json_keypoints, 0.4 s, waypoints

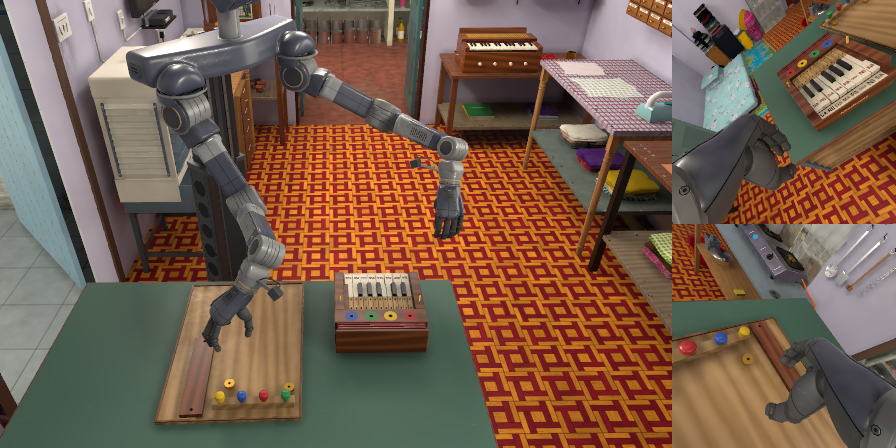R 479 -433 924, 1 -2 -100, -29 -96 1, 64, tips 15 7 125, 23 86 125, 6 86 125, -10 40 66, -22 39 60. L 647 198 991, -13 5 -99, -64 76 12, 20, tips 15 -29 124, 21 -64 125, 4 -64 126, -12 -65 122, -28 -67 109. Base. Camera 1282 -954 1890, -55 62 -56, 75 67 0
{"right": {"points": [478.3, -430.8, 1043.5, 491.3, -392.4, 923.0, 466.9, -472.8, 924.1], "thumb": [15.4, 7.1, 124.6], "index": [23.4, 85.9, 125.2], "middle": [6.5, 86.4, 125.1], "ring": [-9.9, 40.5, 65.7], "little": [-21.5, 38.8, 59.5]}, "left": {"points": [662.9, 192.9, 1109.5, 634.2, 213.7, 993.1, 659.8, 183.1, 988.3], "thumb": [14.8, -29.1, 124.4], "index": [20.9, -64.1, 125.0], "middle": [4.1, -64.3, 125.5], "ring": [-12.4, -64.9, 121.7], "little": [-27.6, -67.3, 109.4]}, "base": [0.0, 0.0, 0.000]}

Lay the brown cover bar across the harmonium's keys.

{"right": {"points": [441.2, -516.8, 1004.3, 471.0, -487.5, 884.2, 411.2, -546.2, 884.3], "thumb": [15.5, 7.8, 124.6], "index": [23.4, 85.3, 125.1], "middle": [6.5, 86.5, 125.1], "ring": [-9.9, 40.6, 65.7], "little": [-21.2, 38.8, 58.7]}, "left": {"points": [663.1, 192.3, 1109.5, 634.4, 212.9, 993.1, 659.6, 182.6, 988.3], "thumb": [14.6, -29.7, 124.8], "index": [20.9, -64.3, 125.1], "middle": [4.2, -65.0, 124.9], "little": [-27.6, -67.4, 109.4]}, "base": [0.0, 0.2, 0.000]}
